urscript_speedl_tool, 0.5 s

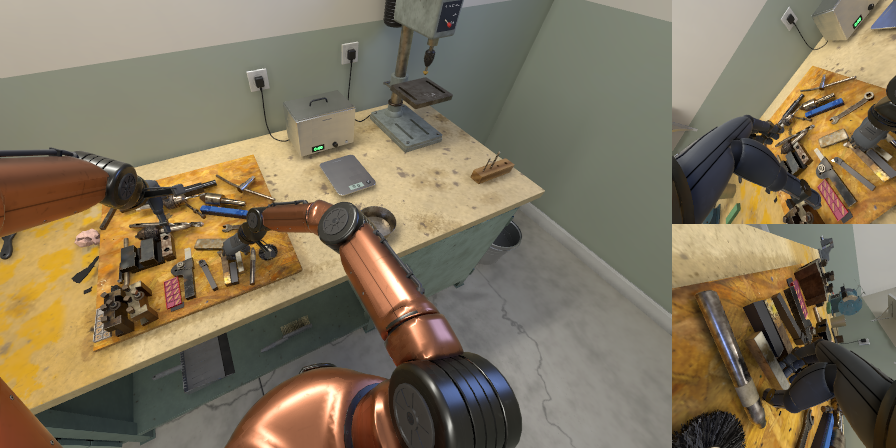R -312 762 497, -11 95 28, -93 0 -36, 27, tips 13 19 105, 18 59 105, 3 59 105, -10 60 102. L -379 463 411, 0 100 0, 43 0 -90, 81, tips 13 10 103, 18 -89 104, 3 -89 105, -11 -90 102. Camera 776, 0 77 63, 100 0 0

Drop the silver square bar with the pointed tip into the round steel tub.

speedl(in_tool([0.000, 0.000, 0.000, 0.00, 0.00, 0.00]), a=5) # right
rq_move(204) # right
set_thumb([0.000, 0.012, 0.000]) # right
set_index([0.000, -0.010, -0.001]) # right
set_middle([0.000, -0.011, 0.000]) # right
set_ring([0.000, -0.013, 0.000]) # right
speedl(in_tool([0.000, 0.000, 0.000, 0.00, 0.00, 0.00]), a=5) # left
rq_move(0) # left
set_thumb([0.000, 0.000, 0.000]) # left
set_index([0.000, 0.000, 0.000]) # left
set_middle([0.000, 0.000, 0.000]) # left
set_ring([0.000, 0.000, 0.000]) # left
